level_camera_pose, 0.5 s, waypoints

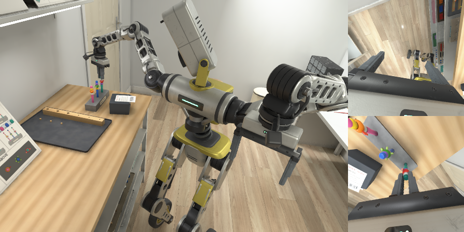R -386 599 1378, 0 100 0, -80 0 60, 13. L 232 368 417, 0 100 0, -81 0 58, 110. Base. Camera 742, 5 52 85, 99 -10 0
R403650594500600500420500560013 L558592354500600500419500558110 B500500500

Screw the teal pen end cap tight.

R403650595500600500497500600010
